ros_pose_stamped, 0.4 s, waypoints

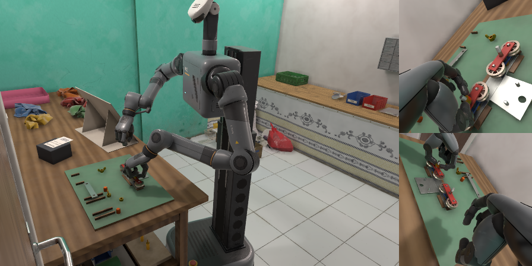R 408 -147 877, 0 0 -100, 66 75 0, 12, tips 17 26 108, 26 66 109, 6 43 75, -13 40 66. L 415 100 827, 4 -2 -100, -98 19 -4, 3, tips 17 -32 107, 25 -57 109, 6 -45 63, -14 -43 56. Base. Camera 569 1180 1511, -35 -85 -40, -93 37 3
right_pose: {position: {x: 0.4079, y: -0.1472, z: 0.8771}, orientation: {x: 0.353, y: 0.936, z: 0.002, w: 0.001}}
right_gripper: {position: 0.0121}
right_thumb: {thumb_x: 0.0170, thumb_y: 0.0263, thumb_z: 0.1080}
right_index: {index_x: 0.0257, index_y: 0.0664, index_z: 0.1093}
right_middle: {middle_x: 0.0056, middle_y: 0.0435, middle_z: 0.0750}
right_ring: {ring_x: -0.0131, ring_y: 0.0401, ring_z: 0.0662}
left_pose: {position: {x: 0.4147, y: 0.0998, z: 0.8271}, orientation: {x: -0.634, y: 0.773, z: -0.019, w: 0.010}}
left_gripper: {position: 0.0031}
left_thumb: {thumb_x: 0.0166, thumb_y: -0.0316, thumb_z: 0.1069}
left_index: {index_x: 0.0249, index_y: -0.0571, index_z: 0.1090}
left_middle: {middle_x: 0.0056, middle_y: -0.0454, middle_z: 0.0629}
left_ring: {ring_x: -0.0135, ring_y: -0.0426, ring_z: 0.0563}
base: {forward: 0.0000, left: 0.0000, turn_left: 0.000}

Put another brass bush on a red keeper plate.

right_gripper: {position: 0.0122}
right_thumb: {thumb_x: 0.0170, thumb_y: 0.0258, thumb_z: 0.1080}
right_index: {index_x: 0.0260, index_y: 0.0658, index_z: 0.1093}
right_middle: {middle_x: 0.0056, middle_y: 0.0435, middle_z: 0.0744}
right_ring: {ring_x: -0.0131, ring_y: 0.0401, ring_z: 0.0663}
left_pose: {position: {x: 0.4148, y: 0.0998, z: 0.8230}, orientation: {x: -0.634, y: 0.773, z: -0.019, w: 0.010}}
left_gripper: {position: 0.0000}
left_thumb: {thumb_x: 0.0179, thumb_y: -0.0370, thumb_z: 0.1053}
left_index: {index_x: 0.0243, index_y: -0.0510, index_z: 0.1061}
left_ring: {ring_x: -0.0134, ring_y: -0.0427, ring_z: 0.0562}
